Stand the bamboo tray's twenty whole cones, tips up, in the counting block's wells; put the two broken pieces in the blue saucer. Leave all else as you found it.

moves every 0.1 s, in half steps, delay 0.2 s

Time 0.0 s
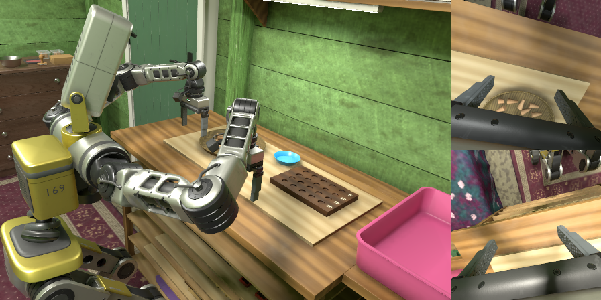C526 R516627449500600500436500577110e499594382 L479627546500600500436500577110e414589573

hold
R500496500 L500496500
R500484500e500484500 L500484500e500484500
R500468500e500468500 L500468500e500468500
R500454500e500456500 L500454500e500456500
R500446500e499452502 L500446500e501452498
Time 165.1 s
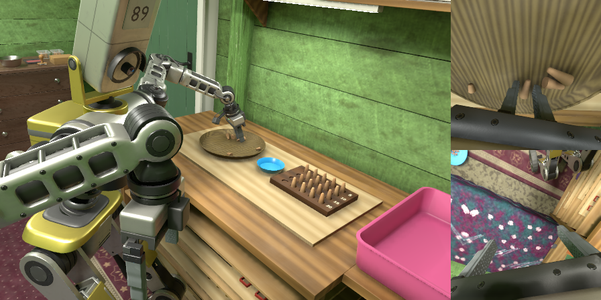C526 R480601349500600500523500597110e417569323 L527656595534593513464500593025e442579576

hold
hold
hold
hold
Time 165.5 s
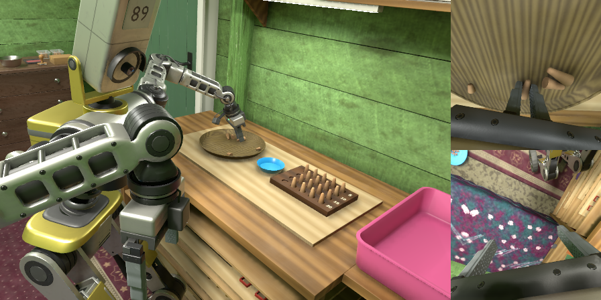C526 R480601349500600500523500597110e417569323 L527656595534593513464500593015e442579576

hold
L500482500
L502464494496498499500
L517450472484484491500
L533448450470466482500
L547460427456452477500
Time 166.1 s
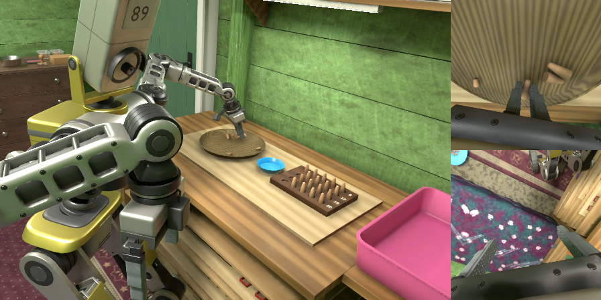C526 R480601349500600500523500597110e417569323 L529648591537593509457509590015e440578576

L556476414445444478500
L559488411438442480500e513518503
L555494415435444483500e513518503
L551498417432446486500e516518503
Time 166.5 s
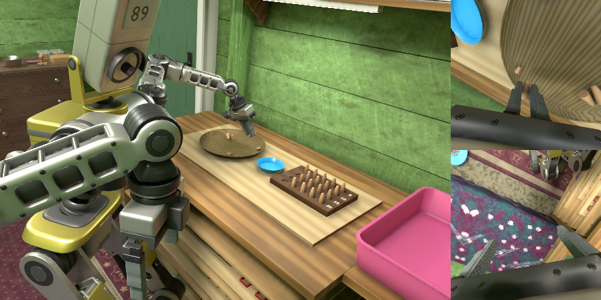C526 R480601349500600500523500597110e417569323 L540644574551586490431547554015e442580576

L551498420430448489500
L551500420427450495500
L550498421425454498500
L551498420424458502500
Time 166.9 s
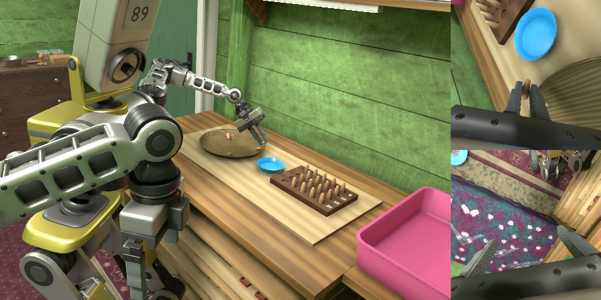C526 R480601349500600500523500597110e417569323 L551643556563572470424565495015e447583577

L551498420422462507500
L551500420423466510500
L549500423427470511500
L543500429437478511500
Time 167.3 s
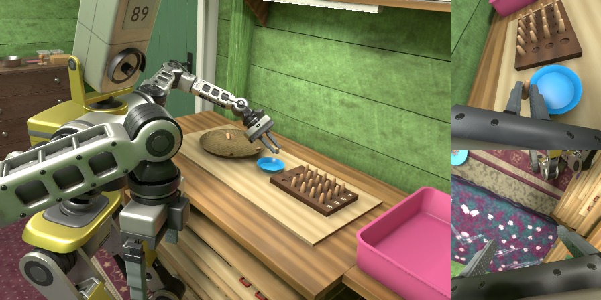C526 R480601349500600500523500597110e417569323 L561643541569555454428546448015e456587577

L538500438445484511500
L533500447455488509500
L531502453464490508500
L531508458472492508500
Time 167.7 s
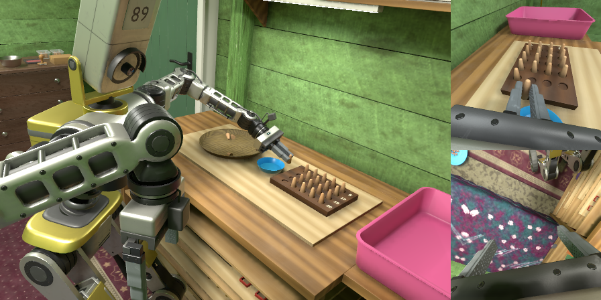C526 R480601349500600500523500597110e417569323 L570644527572539443435512425015e466591575

L529512464479496506500
L524514473489498504500
L516514482
L508508491
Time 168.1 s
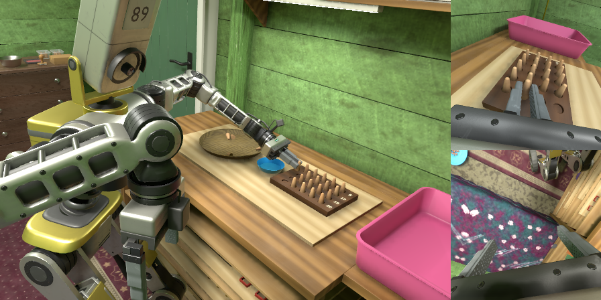C526 R480601349500600500523500597110e417569323 L575646520573534441437500423015e475591572

hold
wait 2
L500500500
L500500500500500500490
L500504500
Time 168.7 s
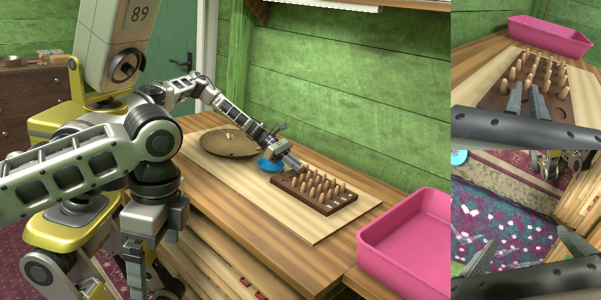C526 R480601349500600500523500597110e417569323 L576647519573534441437500422015e477592571

L502510501498500499500
L502512501
L500512500
L501508498
